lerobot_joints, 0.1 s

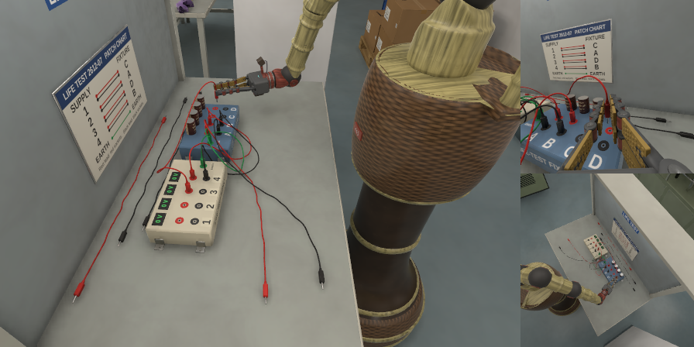R joints 55 53 73 35 111 78 18, 598 -369 133, 98 20 -8, 20 -98 0, 11. Torso joints 412. Base. Camera 550 734 730, -7 -73 -68, -100 9 0
{"j1.pos": 55.1, "j2.pos": 53.0, "j3.pos": 72.7, "j4.pos": 34.8, "j5.pos": 111.1, "j6.pos": 78.3, "j7.pos": 17.7, "grip.pos": 8, "t1.pos": 412.2, "forward.pos": 0.0, "left.pos": 0.0, "turn_left.pos": 0.0}

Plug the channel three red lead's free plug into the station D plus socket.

{"j1.pos": 54.4, "j2.pos": 55.6, "j3.pos": 71.5, "j4.pos": 33.4, "j5.pos": 112.2, "j6.pos": 77.9, "j7.pos": 17.6, "grip.pos": 0, "t1.pos": 412.3, "forward.pos": 0.0, "left.pos": 0.0, "turn_left.pos": 0.0}
